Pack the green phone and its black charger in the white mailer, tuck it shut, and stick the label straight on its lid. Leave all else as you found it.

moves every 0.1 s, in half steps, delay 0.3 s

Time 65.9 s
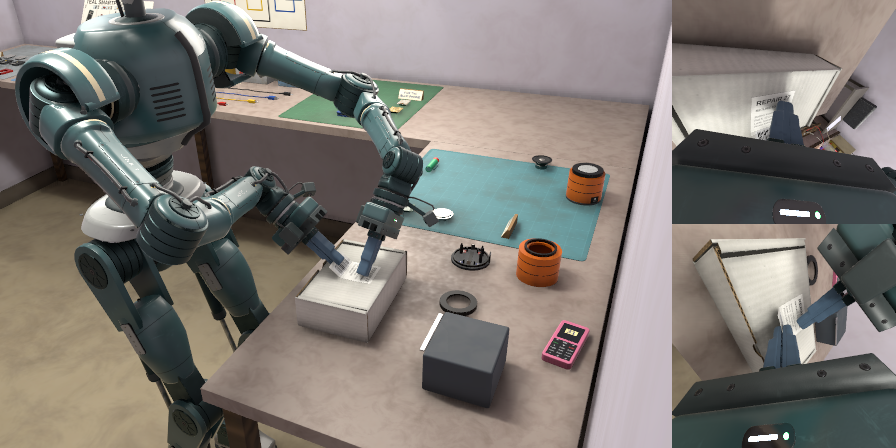C530 R495668504570564468558423473000e435616452 L505668496460580456465442426000e509614592

R506492496
hold
R500498500
R488500505
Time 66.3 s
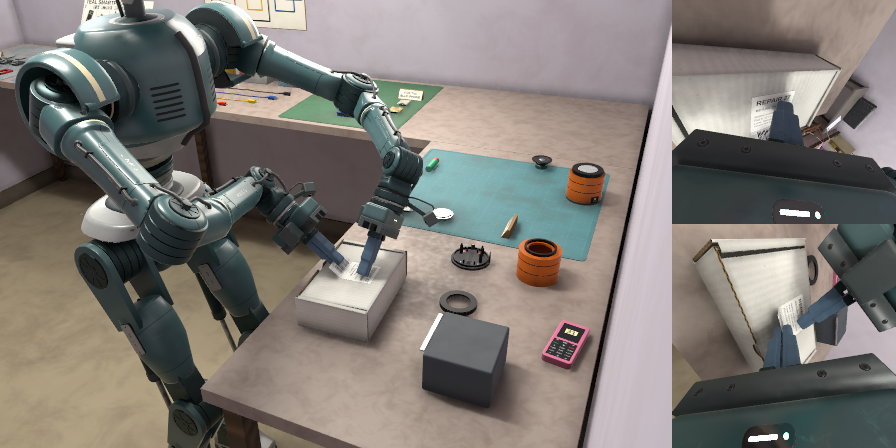C530 R495668504570564468558423473004e435616452 L505668496460580456465442426000e509614592

R477500511
R469500513
R464498513500500500505 L499510502
R449488503 L499500502
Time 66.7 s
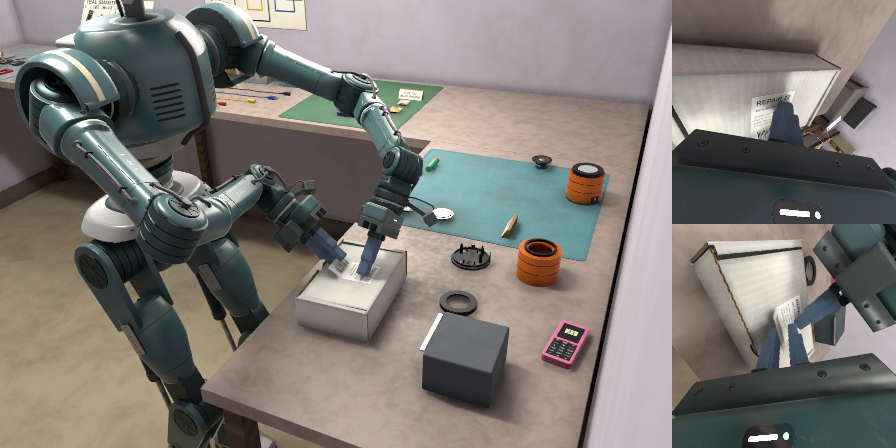C530 R495667504570564468558423473013e435615452 L505668496460580456465442426000e509614592

R432472488500500500530 L494490504
R424454468e470478458 L476488512
R425444453500500500533 L459494520
R442454460 L465510516
